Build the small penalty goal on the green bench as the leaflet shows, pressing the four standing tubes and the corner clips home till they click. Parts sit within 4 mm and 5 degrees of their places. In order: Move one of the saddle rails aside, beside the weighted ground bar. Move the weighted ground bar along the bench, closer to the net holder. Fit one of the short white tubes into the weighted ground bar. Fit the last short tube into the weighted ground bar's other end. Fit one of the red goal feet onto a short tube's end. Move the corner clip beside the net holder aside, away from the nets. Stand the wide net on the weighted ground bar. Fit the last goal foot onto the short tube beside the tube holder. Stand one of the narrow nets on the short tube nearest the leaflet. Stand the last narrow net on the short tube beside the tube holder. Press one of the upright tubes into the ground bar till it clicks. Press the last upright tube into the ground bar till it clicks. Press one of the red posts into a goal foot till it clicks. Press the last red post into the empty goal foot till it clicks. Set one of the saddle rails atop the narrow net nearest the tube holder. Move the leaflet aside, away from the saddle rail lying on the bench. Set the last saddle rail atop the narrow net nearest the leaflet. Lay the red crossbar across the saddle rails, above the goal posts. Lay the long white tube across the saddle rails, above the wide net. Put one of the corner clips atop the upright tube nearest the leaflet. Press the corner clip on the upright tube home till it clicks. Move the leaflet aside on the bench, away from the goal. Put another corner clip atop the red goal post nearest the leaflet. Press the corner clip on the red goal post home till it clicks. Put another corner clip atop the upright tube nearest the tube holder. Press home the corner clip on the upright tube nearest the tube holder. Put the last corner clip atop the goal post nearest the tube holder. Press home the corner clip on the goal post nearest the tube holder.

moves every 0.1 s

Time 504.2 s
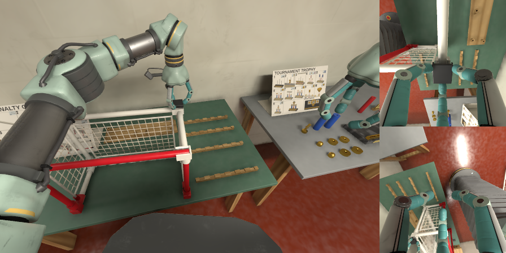C544 R588558320500600500444500417041t500471647i525515647m475514646e632526272 L489590377500600500438499579042t500529646i526485646m476486646e440538326 E503544

L497499498
hold
hold
hold
L500501498
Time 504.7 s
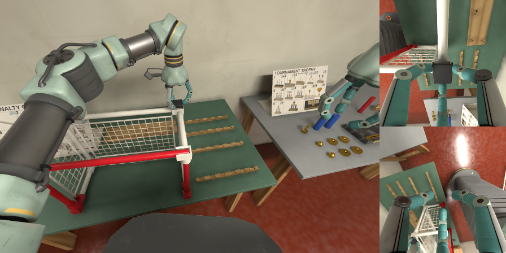C544 R588558320500600500444500417041t500471647i525515647m475514646e632526272 L488590377500600500438500579042t500529646i526485646m476486646e439539326 E503544

L502504498500499500500
L502506498
L501506499
L499505499
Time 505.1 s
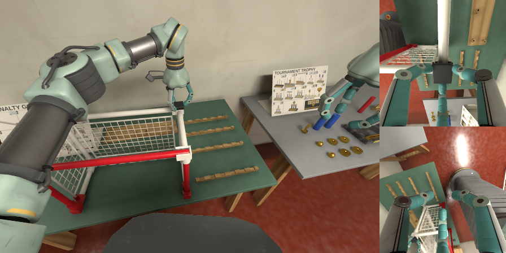C544 R588558320500600500444500417041t500471647i525515647m475514646e632526272 L489592377500600500438500578042t500529646i526485646m476486646e440540326 E503544

L498504499
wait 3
Lt501489496i488510495m508506497
Lt500496499i496503499m503502499
Lt500501500i501500500m499500500
Lt500502500i502499500m498499500
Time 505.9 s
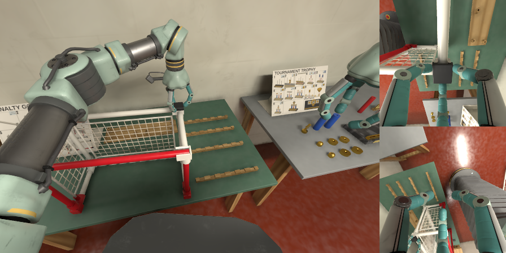C544 R588558320500600500444500417041t500471647i525515647m475514646e632526272 L489593377500600500438499578045t500531647i528484647m475485646e440541326 E503544

Lt500503500i503499500m497498500
Lt500503500i503499500m497498500
Li502499500
L499499498m498499500
Lt500501500m498499500
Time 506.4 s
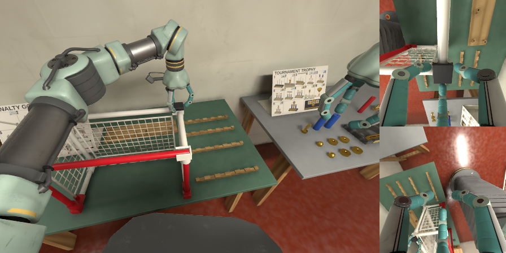C544 R588558320500600500444500417041t500471647i525515647m475514646e632526272 L489593377500600500438500578053t500534647i530483647m471483646e440541326 E503544

hold
L499497498
L498491498
L496484498
L489484497
